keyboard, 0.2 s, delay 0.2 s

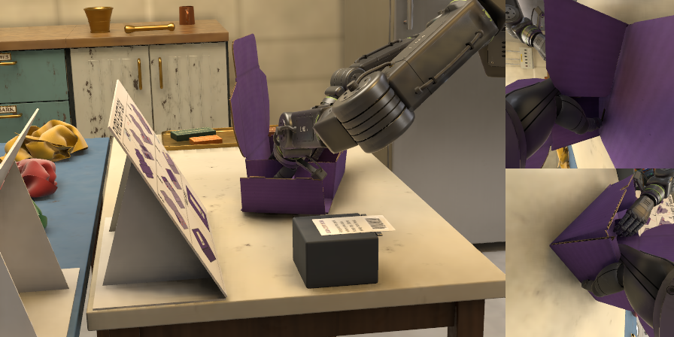R 115 477 1830, -43 88 22, -31 8 -95, 4, tips 12 35 103, 17 51 103, 4 53 103, -10 54 102, -23 58 92. L 24 473 1610, -57 79 24, -39 0 -92, 20, tips 12 -23 105, 17 -56 105, 4 -56 106, -11 -56 102, -23 -57 92. Base. Camera 497, -1 26 97, 100 3 0

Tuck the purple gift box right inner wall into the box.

R> x4 thumb -1 -6 4 index 0 3 1 middle 0 1 1 L> x1
